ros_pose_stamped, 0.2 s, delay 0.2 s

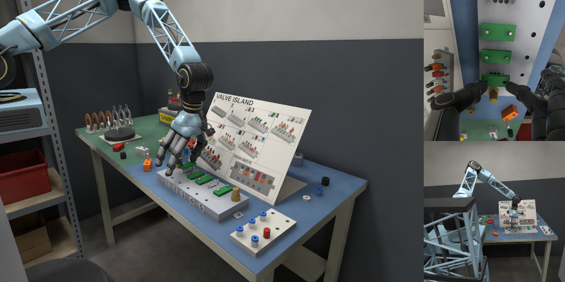R 547 -295 81, -3 17 -99, -99 -12 1, 33, tips 0 -25 176, 30 94 177, 0 32 178, -30 93 176. Base. Camera 150 -1007 443, 54 77 -35, 82 -57 0
pose: {position: {x: 0.5470, y: -0.2947, z: 0.0814}, orientation: {x: -0.746, y: 0.661, z: 0.068, w: 0.052}}
gripper: {position: 0.0329}
thumb: {thumb_x: 0.0000, thumb_y: -0.0246, thumb_z: 0.1759}
index: {index_x: 0.0303, index_y: 0.0938, index_z: 0.1770}
middle: {middle_x: 0.0000, middle_y: 0.0316, middle_z: 0.1782}
ring: {ring_x: -0.0303, ring_y: 0.0933, ring_z: 0.1762}
base: {forward: 0.0000, left: 0.0000, turn_left: 0.000}

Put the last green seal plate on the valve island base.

pose: {position: {x: 0.5469, y: -0.2959, z: 0.0704}, orientation: {x: -0.746, y: 0.661, z: 0.069, w: 0.052}}
gripper: {position: 0.0178}
thumb: {thumb_x: 0.0000, thumb_y: -0.0175, thumb_z: 0.1738}
index: {index_x: 0.0303, index_y: 0.0936, index_z: 0.1771}
middle: {middle_x: 0.0000, middle_y: 0.0196, middle_z: 0.1752}
ring: {ring_x: -0.0303, ring_y: 0.0939, ring_z: 0.1758}
base: {forward: -0.0001, left: 0.0000, turn_left: 0.000}
